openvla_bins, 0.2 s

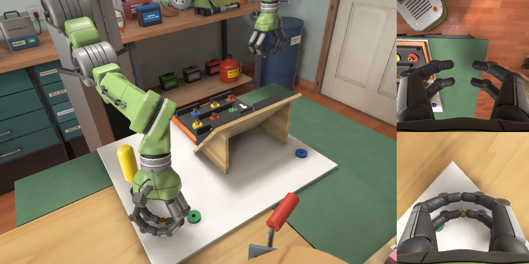R -81 209 579, 1 95 32, -98 -6 21, 0, tips 18 -8 131, 18 4 130, -18 13 131, -18 -13 131. L 247 -281 993, 7 81 58, 86 -35 38, 30, tips 18 23 131, 18 -23 131, -18 -22 130, -18 23 131. Base. Camera 529, -7 -81 -59

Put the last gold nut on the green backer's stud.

131 115 126 128 128 128 0 128 128 128 128 128 128 128 128 128 128 128 128 128 128 128 128 128 128 60 128 128 128 128 128 128 128 128 128 128 128 128 128 128 128
